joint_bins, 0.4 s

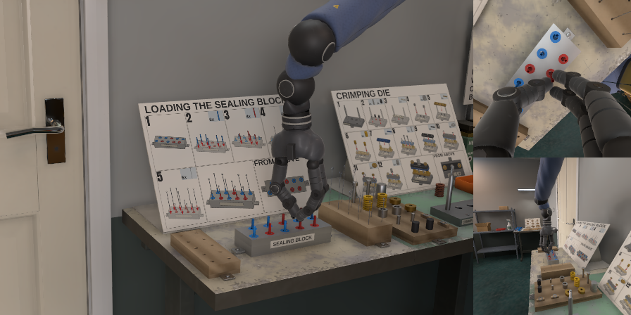R joints 121 19 -126 108 -62 24 -12, 709 -64 84, -7 -6 -100, -99 -10 8, 0, tips 0 -10 177, 15 9 179, -15 7 177. Torso joints 568. Base. Camera 167 1181 559, 47 -84 -26, -87 -50 3

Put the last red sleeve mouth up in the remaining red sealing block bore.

122 126 127 127 129 122 129 0 128 128 128 128 128 128 128 128 128 128 128 128 128
